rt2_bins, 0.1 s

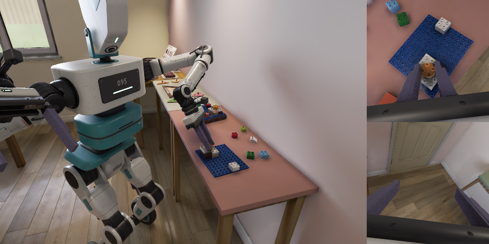R 356 -409 318, 83 -6 -56, 14 -94 31, 128. L 459 171 55, 51 7 -86, 14 -99 0, 31. Base. Camera 775 -547 554, -48 76 -44, 85 53 0

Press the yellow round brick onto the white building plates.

0 128 128 128 128 128 128 0 128 128 128 128 128 128 220 128 128 128
